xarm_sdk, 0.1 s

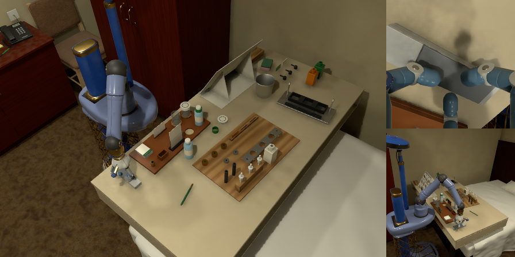R 377 -284 904, 2 2 -100, -100 2 -1, 27, tips 0 -21 132, 19 11 132, -18 11 133. Base. Camera 1343 -759 2332, -47 48 -74, 75 66 -5
arm.set_servo_cartesian([377.4, -284.4, 903.7, -179.1, 0.9, -90.9])
arm.set_gripper_position(159)
arm.move_thumb(0.0, -21.3, 132.2)
arm.move_index(18.6, 10.6, 132.2)
arm.move_middle(-18.4, 10.5, 132.5)
base.move(0.0, 0.0, 0.0)

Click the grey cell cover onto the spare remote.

arm.set_servo_cartesian([371.9, -284.4, 899.3, -179.9, 0.7, -91.0])
arm.set_gripper_position(157)
arm.move_thumb(0.0, -20.9, 132.2)
arm.move_index(18.2, 10.6, 131.9)
arm.move_middle(-18.2, 10.6, 132.2)
base.move(-0.1, -0.2, 0.0)
